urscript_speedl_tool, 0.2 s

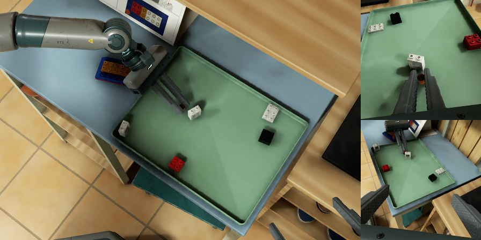R 233 896 122, -28 65 71, 93 0 36, 128. L -16 1109 448, 59 68 -43, -59 -1 -81, 14. Camera 1140, -2 94 35, 100 2 0

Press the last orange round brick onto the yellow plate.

speedl(in_tool([0.000, 0.000, 0.000, 0.00, 0.00, 0.00]), a=5) # right
rq_move(0) # right
speedl(in_tool([0.080, -0.010, -0.132, 0.14, -0.02, -0.08]), a=5) # left
rq_move(254) # left
